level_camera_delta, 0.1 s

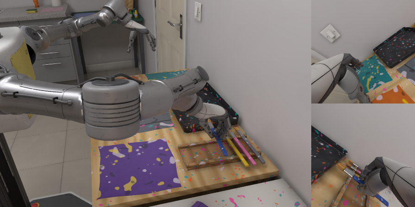R 181 553 754, 16 99 4, 96 -17 20, 8, tips 17 39 134, 25 64 135, 7 63 135, -11 61 132. L -87 420 1284, 0 100 0, -97 0 -22, 104, tips 9 10 133, 25 -112 135, 7 -113 135, -11 -113 131. Base. Camera 1427, -2 49 87, 100 4 0

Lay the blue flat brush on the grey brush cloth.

R472495515500500502492t500511497i499495499m500498499r500499499 L500500500500500500500 B500500500
